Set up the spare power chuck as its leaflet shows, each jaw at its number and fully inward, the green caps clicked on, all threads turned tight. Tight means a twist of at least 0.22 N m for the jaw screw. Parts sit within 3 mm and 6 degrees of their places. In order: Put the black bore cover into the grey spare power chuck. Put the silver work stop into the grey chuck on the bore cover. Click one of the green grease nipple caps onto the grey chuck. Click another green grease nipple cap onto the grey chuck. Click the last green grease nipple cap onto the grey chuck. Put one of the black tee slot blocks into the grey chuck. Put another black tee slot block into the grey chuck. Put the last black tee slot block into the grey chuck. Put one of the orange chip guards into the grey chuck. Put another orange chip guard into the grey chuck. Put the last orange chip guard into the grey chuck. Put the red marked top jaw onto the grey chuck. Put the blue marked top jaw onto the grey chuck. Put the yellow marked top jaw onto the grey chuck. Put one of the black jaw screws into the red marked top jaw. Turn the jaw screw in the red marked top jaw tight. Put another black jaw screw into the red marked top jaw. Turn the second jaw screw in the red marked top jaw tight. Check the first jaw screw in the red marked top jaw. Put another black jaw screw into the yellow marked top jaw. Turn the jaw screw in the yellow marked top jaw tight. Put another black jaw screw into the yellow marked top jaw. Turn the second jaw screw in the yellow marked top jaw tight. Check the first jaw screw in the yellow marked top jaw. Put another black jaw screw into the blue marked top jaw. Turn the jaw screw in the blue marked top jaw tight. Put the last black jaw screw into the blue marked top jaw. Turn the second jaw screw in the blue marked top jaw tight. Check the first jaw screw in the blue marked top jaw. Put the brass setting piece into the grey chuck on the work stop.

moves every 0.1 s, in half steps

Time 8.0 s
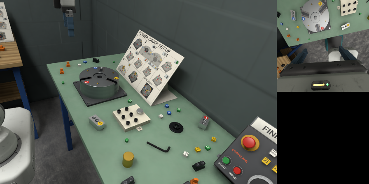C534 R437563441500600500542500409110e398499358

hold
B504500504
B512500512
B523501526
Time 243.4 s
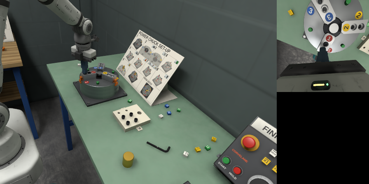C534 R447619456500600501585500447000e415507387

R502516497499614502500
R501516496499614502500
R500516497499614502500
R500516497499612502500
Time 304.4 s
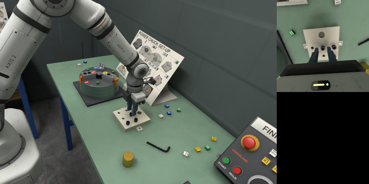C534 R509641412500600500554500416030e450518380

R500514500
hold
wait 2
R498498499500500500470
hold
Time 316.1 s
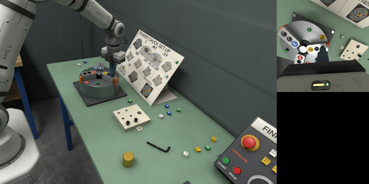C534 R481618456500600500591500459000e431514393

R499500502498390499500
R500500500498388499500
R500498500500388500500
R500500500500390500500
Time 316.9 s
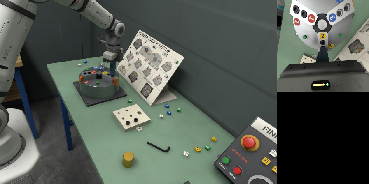C534 R482618457499600500532501595000e431515393

R500500500501390498500
R499500502500390500500
R500498500500390500500
R500500500500396500500
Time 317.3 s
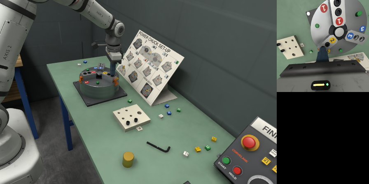C534 R482618457500600500452500588000e431515393

R498508499500434500500
R498516499500484500500
R500514500500544500500
R500514500500588500500
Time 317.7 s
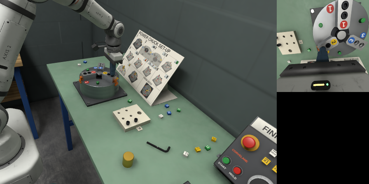C534 R481618457500600500455500589000e431515393

R500516500500608500500
R500516500499614502500
R500516500499614502500
R500516500500614500500
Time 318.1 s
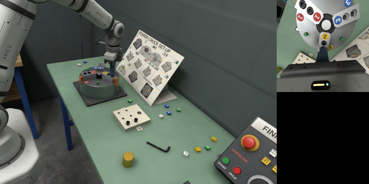C534 R481618457500600500535500593000e431515393

R501516498500614500500
R501516498500614503500
R501516498499614502500
R501516498499614502500
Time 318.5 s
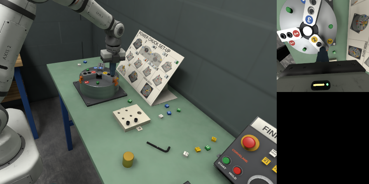C534 R481618457500600500593500536000e431515393

R501516498499612502500
R501516498499612502500
R501516498499614502500
R501516498500614500500
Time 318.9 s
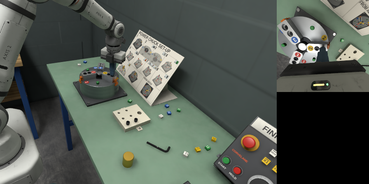C534 R481619457500600501590500455000e431515393

R500516497500614500500
R500516497499614502500
R500516497499614502500
R500516497499614502500
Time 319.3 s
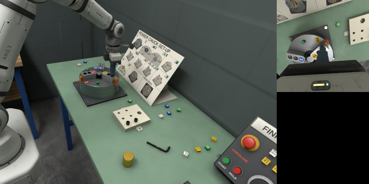C534 R482619457500600500527500404000e431515393

R500516497499612502500
R500516497499612502500
R500516497500614500500
R498516499500614500500
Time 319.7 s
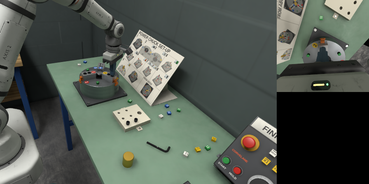C534 R482619457501600501447501415000e431515393

R498516499499614502500
R498516499500614503500
R498516499502614501500
R498516499499606502500
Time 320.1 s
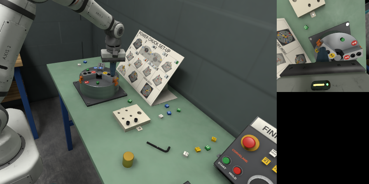C534 R482619457501600501402501482000e431515393

R498514499499566502500
R498514499499526502500
hold
hold
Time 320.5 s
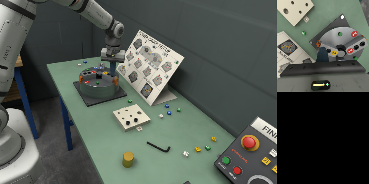C534 R482619457500600500400500501000e431515393

R498514499500548500500
R498516499500586500500
R498514499499564502500
R500514500499526502500
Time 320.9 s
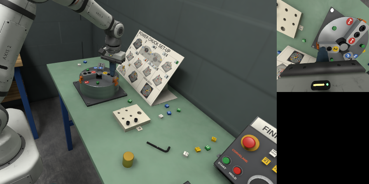C534 R482619457500600500409500541000e431515393

hold
hold
R500504500
R500496500499494502500
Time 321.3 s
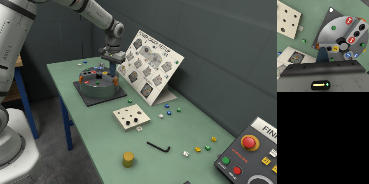C534 R482619457500600500409500541000e431515393

R500494500500454500500
R498496499500412500500
R498500499500394500500
R500500500500390500500
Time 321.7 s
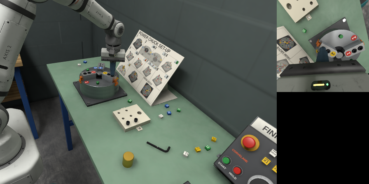C534 R481618457500600500402500479000e431515393

R500500500500390500500
R500500500500390500500
R500500500500388500500
R500500500500388500500
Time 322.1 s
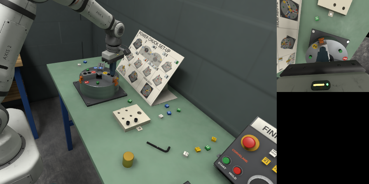C534 R482618457500600500450500413000e431515393

R500500500500390500500
R500500500500390500500
R500500500500388500500
R498500499500388500500
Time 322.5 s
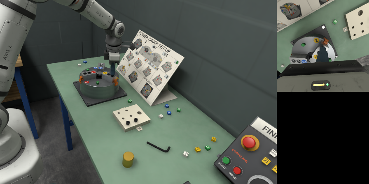C534 R482618457500600500531500405000e431515393

R498500499498390499500
R500500500498390499500
R500500500500390500500
R500500500500390500500
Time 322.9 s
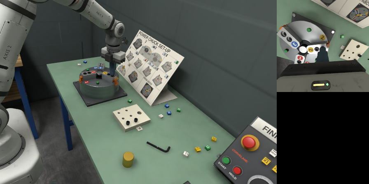C534 R481618457500600500591500458000e431515393

R500498500500388500500
R500498500500388500500
R500500500500390500500
R500500500500390500500
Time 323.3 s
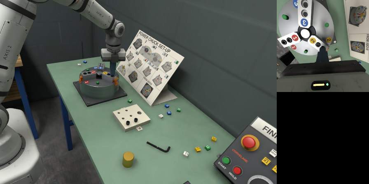C534 R481618457499600500592501540000e431515393

R500500500500388500500
R500500500500388500500
R500500500501390498500
R500500500501390498500
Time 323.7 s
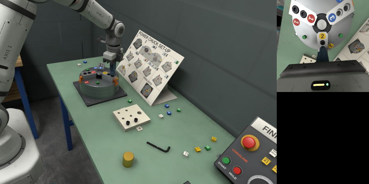C534 R482618457500600500532500595000e431515393

R498500499498390499500
R498500499498390499500
R500500500500388500500
R501500498500396500500
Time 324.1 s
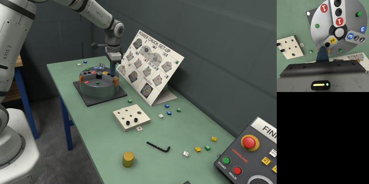C534 R481618457500600500452500588000e431515393

R501510498500436500500
R500518500500484500500
R500516500500542500500
R500516500499588502500
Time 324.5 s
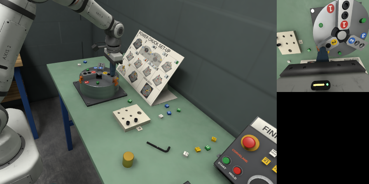C534 R481619457500600500455500589000e431515393

R500516500499610502500
R500516500500614500500
R500516500500614500500
R500516500500614500500
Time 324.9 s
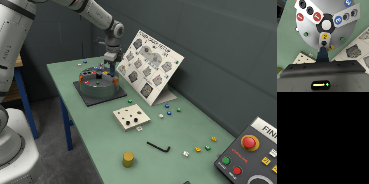C534 R481619457500600500536500593000e431515393

R500516500499614502500
R501516498499614502500
R501516498499614502500
R501516498500612500500
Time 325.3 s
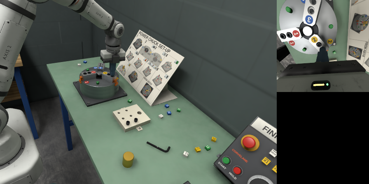C534 R481619457500600500593500536000e431515393

R501516498500612500500
R501516498499614502500
R501516498500614503500
R501516498499614502500
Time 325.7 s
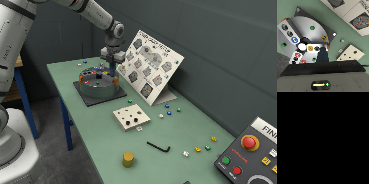C534 R481619457500600501590500456000e431515393

R501516498499614502500
R500516497500614500500
R500516497500614500500
R500516497499614502500
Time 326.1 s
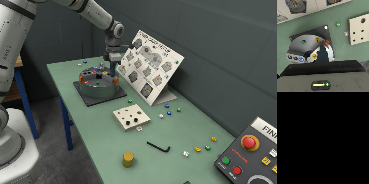C534 R482619457501600501527501404000e431515393

R500516497499612502500
R500516497499612502500
R500516497500614503500
R500516497500614500500
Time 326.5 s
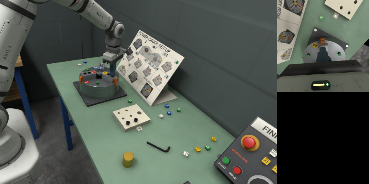C534 R482619457500600501447501415000e431515393

R498516499499614502500
R498516499499614502500
R498516499499614502500
R498516499500614500500
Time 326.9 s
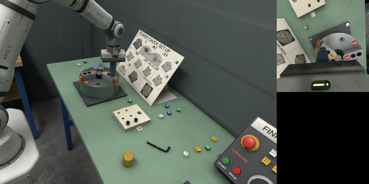C534 R482619457501600500402501483000e431515393

R498516499502614501500
R498516499500606503500
R498516499499566502500
hold
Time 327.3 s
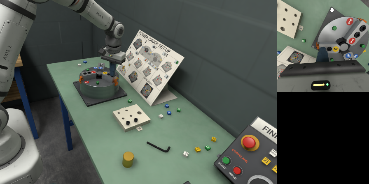C534 R482619457501600500409500541000e431515393

R500516500500506500500
hold
hold
R500506500
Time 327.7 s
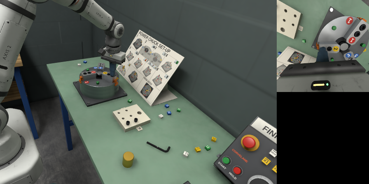C534 R482619457501600500409500542000e431515393

R498496499499494502500
R500494500500456500500
R500496500500414500500
R500498500498394499500
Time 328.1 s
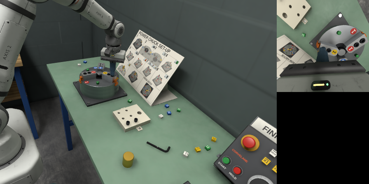C534 R482618457500600500400500500000e431515393

R499500502500388500500
R497500500500388500500
R500500500500390500500
R500500500500390500500
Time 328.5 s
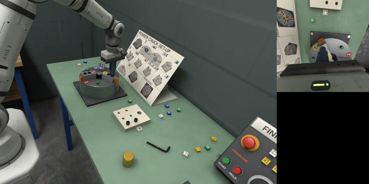C534 R481618457500600500433500426000e431515393

R501500498500390500500
R500500500500388500500
R500500500500388500500
R500500500498390499500
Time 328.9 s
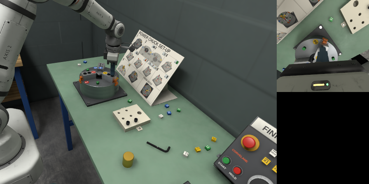C534 R482618457500600500510500401000e431515393

R498500499498390499500
R498500499500388500500
R500500500500388500500
R500500500500390500500
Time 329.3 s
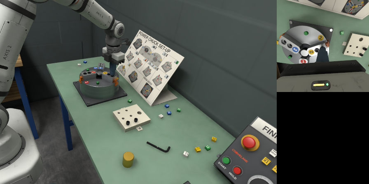C534 R482618457500600500581500441000e431515393

R500500500500390500500
R500500500500390500500
R500500500500390500500
R500500500498388499500
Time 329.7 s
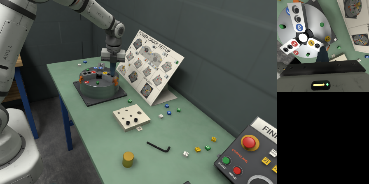C534 R481618457499600500598501520000e431515393

R500498500498388499500
R500498500500390500500
R500500500500390500500
R500500500500388500500
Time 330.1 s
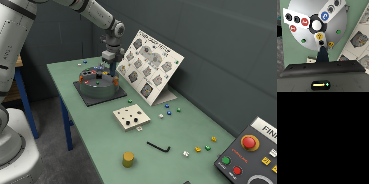C534 R482618457500600499551501586000e431515393

R498500499500388500500
R500500500500390500500
R500500500500390500500
R500500500500390500500
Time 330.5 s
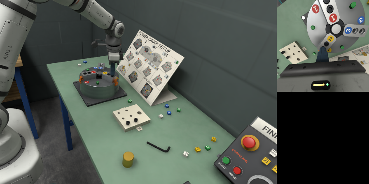C534 R481618457500600499471501596000e431515393

R500502500501396498500
R500510500501434498500
R498518499500484500500
R500516500499544502500
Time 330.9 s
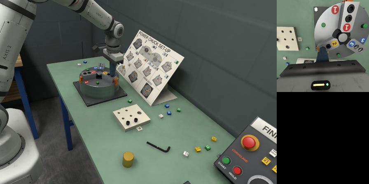C534 R481619457501600500441500581000e431515393

R500518500499590502500
R500518500500610500500
R500518500500612500500
R500518500500612503500
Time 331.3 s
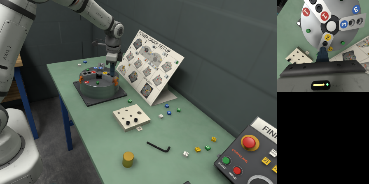C534 R481619457500600500515500599000e431515393

R501518498500614503500
R501518498499614502500
R501518498499614502500
R501518498499614502500
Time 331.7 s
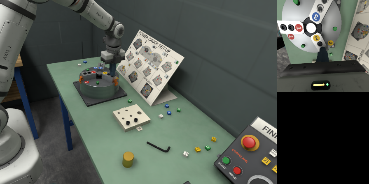C534 R481619457500600501584500555000e432515393

R501518498499614502500
R501518498499614502500
R501518498499614502500
R501518498499614502500
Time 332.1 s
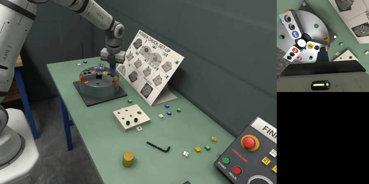C534 R481619457500600501597500475000e432515393

R500518497499612502500
R500518497499612502500
R500518497499614502500
R500518497499614502500
